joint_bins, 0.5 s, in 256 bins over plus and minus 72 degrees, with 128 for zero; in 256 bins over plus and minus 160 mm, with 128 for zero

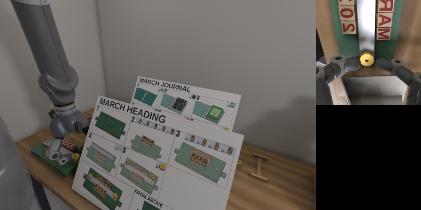R joints -49 38 -6 136 28 9 4, 314 244 843, 0 0 -100, 99 15 0, 25, tips 0 -26 158, 30 121 160, 0 23 160, -30 122 160. Torso joints 840. Base. Camera 159 -292 1265, 67 62 -42, 69 -73 2

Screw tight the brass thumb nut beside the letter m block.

132 129 133 127 107 126 106 6 128 134 126 128 125 130 128 118 124 128 125 131 128 128 128 128
